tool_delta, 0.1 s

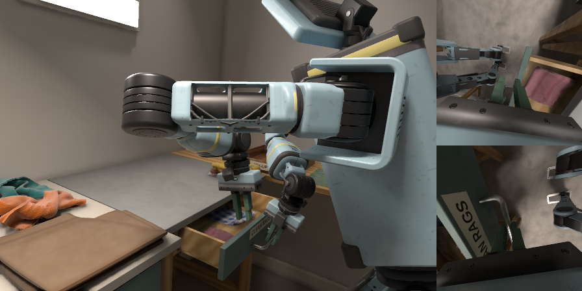R 206 461 833, -26 95 16, 79 31 -52, 11. L 93 328 714, 20 97 -11, -81 23 53, 19. Base. Camera 1192, 1 19 98, 100 -7 0

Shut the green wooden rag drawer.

R502472509509501503496 L500501500 B500500500
